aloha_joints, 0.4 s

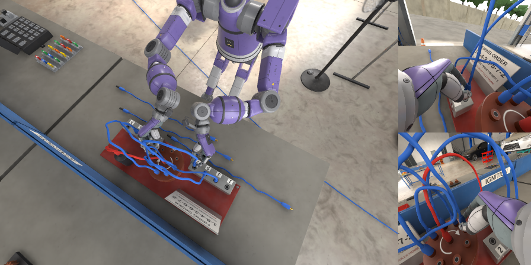R joints 95 9 -64 69 16 -70 118, 738 15 165, 52 48 -70, 68 -74 0, 2, tips 15 35 124, 16 60 125, 7 45 63, -10 43 55. L joints 84 27 -59 88 7 -95 136, 681 184 115, 67 -14 -73, -18 -98 2, 4, tips 18 -33 124, 17 -58 125, 6 -45 63, -10 -43 56. Torso joints 436. Base. Camera 819 297 871, -32 -21 -92, -52 85 -1
[1.464, 0.465, -1.029, 1.529, 0.125, -1.659, 2.379, 0.04, 0.018, -0.033, 0.124, 0.017, -0.058, 0.125, 0.006, -0.045, 0.063, -0.010, -0.043, 0.056, 1.661, 0.160, -1.115, 1.198, 0.275, -1.229, 2.063, 0.02, 0.015, 0.035, 0.124, 0.016, 0.060, 0.125, 0.007, 0.045, 0.063, -0.010, 0.043, 0.055, 0.436, 0.000, 0.000, 0.000]

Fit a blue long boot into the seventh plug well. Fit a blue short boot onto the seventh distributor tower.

[1.464, 0.458, -1.030, 1.508, 0.119, -1.641, 2.379, 0.00, 0.021, -0.059, 0.114, 0.021, -0.033, 0.114, 0.006, -0.045, 0.063, -0.010, -0.043, 0.056, 1.660, 0.151, -1.115, 1.171, 0.268, -1.207, 2.062, 0.00, 0.017, 0.058, 0.115, 0.020, 0.037, 0.115, 0.006, 0.045, 0.063, -0.010, 0.042, 0.056, 0.436, 0.000, 0.000, 0.000]
